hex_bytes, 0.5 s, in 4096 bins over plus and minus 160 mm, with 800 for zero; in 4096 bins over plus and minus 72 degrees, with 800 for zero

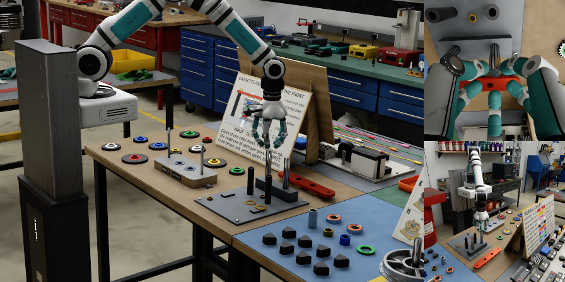R 203 647 2012, 0 100 0, 36 0 93, 33, tips 0 -25 146, 23 -8 147, 14 20 147, -14 20 147, -24 -8 147. Base. Camera 817, 0 31 95, 100 -2 0

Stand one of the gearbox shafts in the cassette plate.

7FB7F99A1800800800C92800800800800800800800800800800800800800800800800800800
